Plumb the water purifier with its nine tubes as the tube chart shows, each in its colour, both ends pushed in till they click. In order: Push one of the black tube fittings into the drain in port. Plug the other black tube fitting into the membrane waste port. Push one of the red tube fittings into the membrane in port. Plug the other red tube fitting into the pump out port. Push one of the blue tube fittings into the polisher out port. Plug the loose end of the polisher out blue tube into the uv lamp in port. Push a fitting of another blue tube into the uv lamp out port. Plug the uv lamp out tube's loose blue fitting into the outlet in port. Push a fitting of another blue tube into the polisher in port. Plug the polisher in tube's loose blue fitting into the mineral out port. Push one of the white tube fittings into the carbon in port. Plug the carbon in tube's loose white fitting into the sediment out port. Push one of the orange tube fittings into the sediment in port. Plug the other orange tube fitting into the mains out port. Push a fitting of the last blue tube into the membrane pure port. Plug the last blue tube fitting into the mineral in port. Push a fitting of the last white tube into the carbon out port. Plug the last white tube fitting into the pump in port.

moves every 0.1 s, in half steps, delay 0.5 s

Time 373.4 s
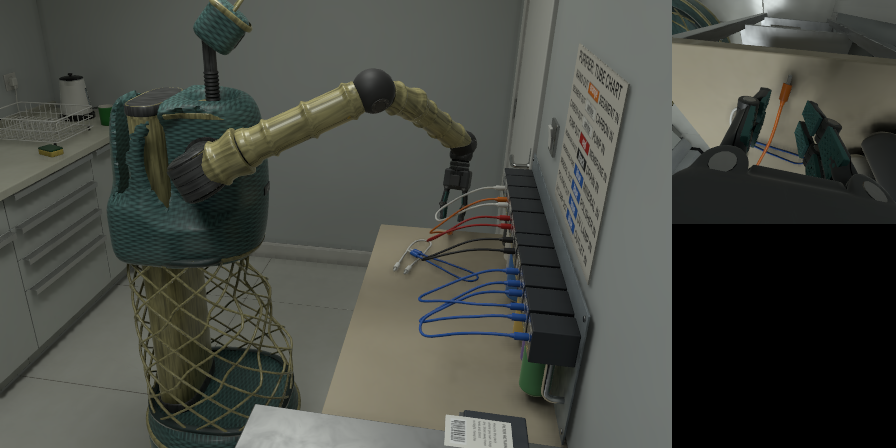C525 R592701700487595471592500460040e522588646

R497520494
hold
hold
R500498503501500499472
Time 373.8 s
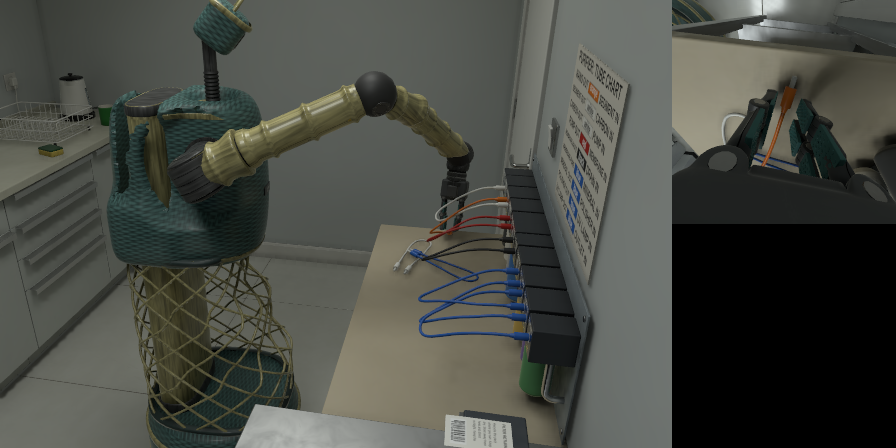C525 R590708698488596473592500461028e523589642

hold
hold
hold
R500500500
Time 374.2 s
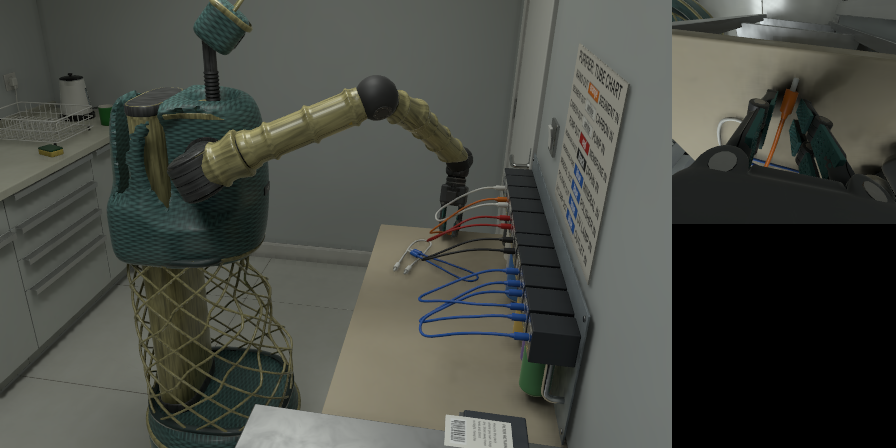C525 R590711697488595473592500461028e524591641

hold
hold
hold
R500476500
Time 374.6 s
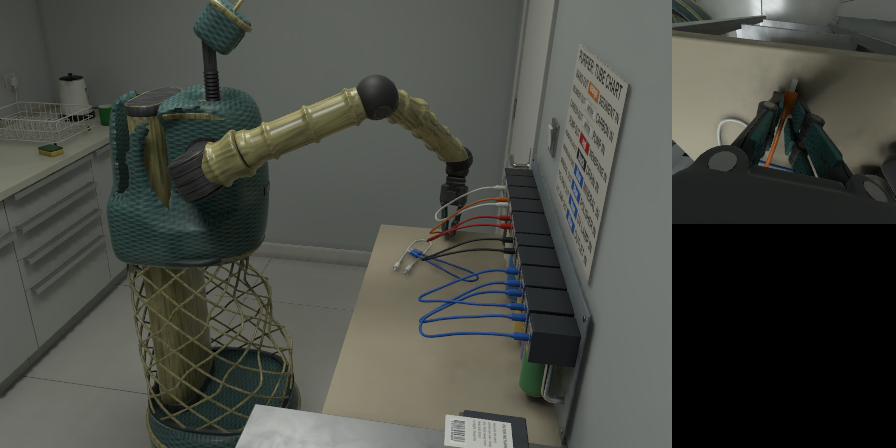C525 R590711697489596473592500461013e524591641

R500448500500504500500
R501426501506522497500
R503416503511542494500e479458467
R506412500514552492500e476454462
